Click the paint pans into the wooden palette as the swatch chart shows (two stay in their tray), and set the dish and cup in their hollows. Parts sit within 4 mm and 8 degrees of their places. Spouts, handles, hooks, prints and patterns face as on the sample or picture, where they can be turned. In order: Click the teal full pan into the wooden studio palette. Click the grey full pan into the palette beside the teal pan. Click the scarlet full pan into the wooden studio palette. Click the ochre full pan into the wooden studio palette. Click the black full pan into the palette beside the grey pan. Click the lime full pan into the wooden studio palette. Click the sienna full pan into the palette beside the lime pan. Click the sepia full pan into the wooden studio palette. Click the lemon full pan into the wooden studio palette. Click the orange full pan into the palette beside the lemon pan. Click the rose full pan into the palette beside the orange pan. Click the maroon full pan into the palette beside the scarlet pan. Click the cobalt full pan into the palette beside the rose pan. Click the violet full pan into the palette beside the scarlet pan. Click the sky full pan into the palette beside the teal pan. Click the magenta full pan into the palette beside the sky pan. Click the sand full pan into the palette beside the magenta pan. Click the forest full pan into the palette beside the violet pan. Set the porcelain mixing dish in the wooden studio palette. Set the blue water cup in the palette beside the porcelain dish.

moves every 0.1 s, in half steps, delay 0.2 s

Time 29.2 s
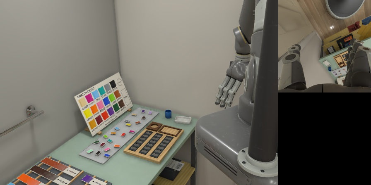C525 R601641524500600500410500456152t500408676i530590678m500590678r470590678e593494464

hold
Ri500503499r500503499
Ri500513494r500513494
Ri500520490r500520490
Ri500528483r500528483
Ri500522485r500522485
Ri500512491r500512491
Ri500506495r500506495
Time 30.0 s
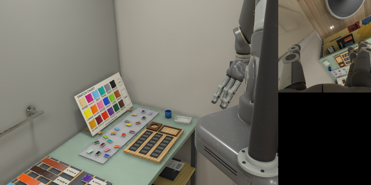C525 R601641524500600500410500456152t500407676i530615665m500590678r470615665e593494464

Ri500503497r500503497
Rt500501500m500499500
R494498499t500509500i500502498m500491500r500502498
R484496498500498500500t500512500m500488500
R456488497500492500500t500511499m500489499
R424480496500488500500t500509499m500490499
R402476494500484500500t500508500m500489500
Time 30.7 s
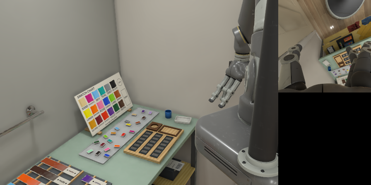C525 R600641524500600500410500456143t500415677i530622660m500582679r470622660e592493464

R394472493500482500500t500507500m500488500
R392472492500482500500t500507500m500489500
R390472494500482500500t500507500m500495500
R390472492498482500500t500507500m500496500
R390472494500482500500t500508500m500498500
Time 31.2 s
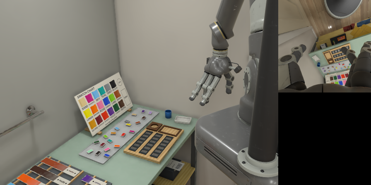C525 R574634523500600501418500443114t500427676i530622660m500565678r470622660e582489459

R392472494500482502500t500502500i500502498m500489500r500502498
R392472493500482502500t500517501i500499500m500468498r500499500
R392472494500482500500t500503500i500503497m500501500r500503497
R390472494500482500500
R390472492500482502500t500496499i500508493r500505496
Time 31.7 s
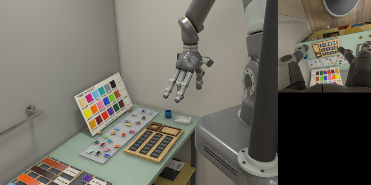C525 R544626521500600500429500430091t500436677i530620661m500550678r470620661e571488456

R392472493500482502500i500505496r500505496
R392472494500482500500i500505496m500503500r500505496
R390472494500482500500i500501499
R394474493500482500500
R400474493500482502500
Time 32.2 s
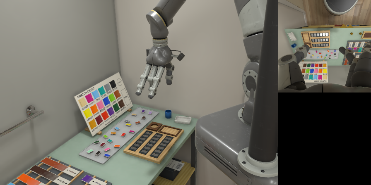C525 R516619519500600500441500419099t500437676i530624658m500560678r470623659e561489457

R424480496500488502500
R454488497500494500500i500502498
R480496498500496500500
R494498501
hold
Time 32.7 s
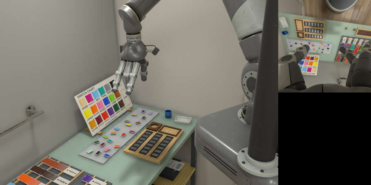C525 R491613518500600500453500412100t500437676i530623659m500561678r470625657e553493459

hold
hold
R500502498
R502512500e496510496
R502526500e496524496
R500536500e500536498
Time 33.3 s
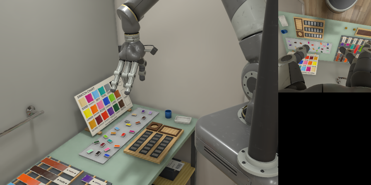C525 R489612517500600500454500411100t500437676i530623659m500561678r470625657e552494460

R500544500e500542502
R500550500e498544504
R500546500e500542502
R500540500e500540498
R502538500e500540498
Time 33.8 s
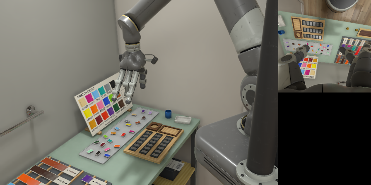C525 R489623517500600500454500411100t500437676i530623659m500561678r470625657e551503460

R502540500e502540500
R500540500e502540500
R500540500e500540500
R500540500e500540500
R500540500e500540500
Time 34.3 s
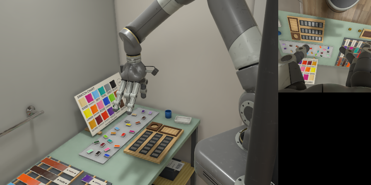C525 R490634517500600500454500411100t500437676i530623659m500561678r470625657e552515460

R500538500e500540498
R500540500e500540498
R500540500e500540500
R500540500e500540500
R500536500e502538498
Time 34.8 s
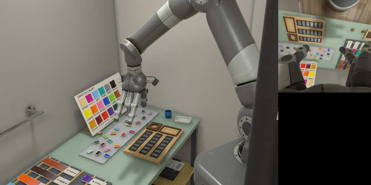C525 R489646517500600500454500411100t500437676i530623659m500561678r470625657e551526460

R500526500e505536494
R502514500e503522494
hold
hold
hold
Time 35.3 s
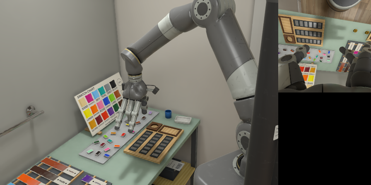C525 R490654517500600500454500411100t500437676i530623659m500561678r470625657e552535459

hold
hold
B501500496
B504500484
B509500467
